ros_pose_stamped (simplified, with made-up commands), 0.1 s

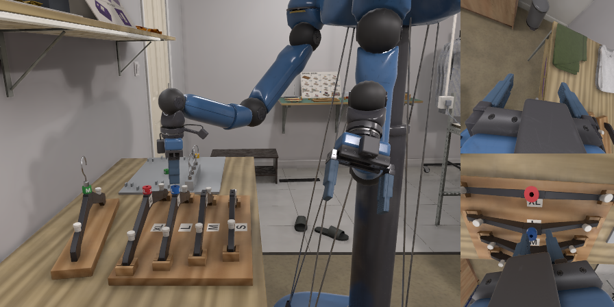R 615 42 176, 3 1 -100, -7 -100 -1, 35. L 335 539 258, 40 50 -77, 91 -31 27, 94. Base. Camera 731 1122 528, -25 -93 -25, -96 26 -2
right_pose: {position: {x: 0.6146, y: 0.0416, z: 0.1759}, orientation: {x: -0.999, y: 0.034, z: -0.015, w: 0.004}}
right_gripper: {position: 0.0347}
left_pose: {position: {x: 0.3353, y: 0.5395, z: 0.2579}, orientation: {x: -0.739, y: -0.581, z: -0.332, w: 0.080}}
left_gripper: {position: 0.0940}
base: {forward: 0.0000, left: 0.0000, turn_left: 0.000}

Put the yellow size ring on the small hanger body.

right_pose: {position: {x: 0.6167, y: -0.0005, z: 0.1875}, orientation: {x: -0.996, y: 0.078, z: -0.042, w: 0.012}}
left_pose: {position: {x: 0.3352, y: 0.5387, z: 0.2584}, orientation: {x: -0.739, y: -0.581, z: -0.332, w: 0.080}}
base: {forward: 0.0002, left: 0.0001, turn_left: 0.000}
